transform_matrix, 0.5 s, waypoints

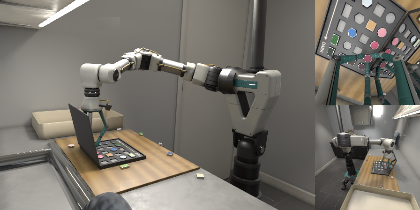R 661 -291 884, 0 0 -100, 100 -1 0, 21, tips 0 -16 199, 15 9 199, -15 9 200. Base. Camera 968 600 1228, -57 -80 -18, -82 57 4
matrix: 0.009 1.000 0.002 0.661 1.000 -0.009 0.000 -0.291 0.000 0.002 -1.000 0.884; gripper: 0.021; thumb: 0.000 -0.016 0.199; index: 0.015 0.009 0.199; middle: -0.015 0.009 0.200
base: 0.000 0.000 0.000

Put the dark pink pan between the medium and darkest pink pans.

matrix: 0.008 1.000 0.003 0.661 1.000 -0.008 0.000 -0.291 0.000 0.003 -1.000 0.872; gripper: 0.007; thumb: 0.000 -0.010 0.198; index: 0.007 0.004 0.196; middle: -0.007 0.004 0.196
base: 0.000 0.001 0.000
